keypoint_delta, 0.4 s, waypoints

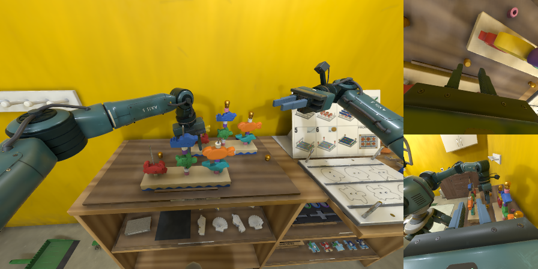R 246 136 405, -97 15 -19, -20 0 98, 27. L -30 328 433, 17 99 4, 96 -17 23, 36. Base. Camera 409, 0 52 86, 100 0 0

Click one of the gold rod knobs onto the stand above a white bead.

L500546497501499499501500499
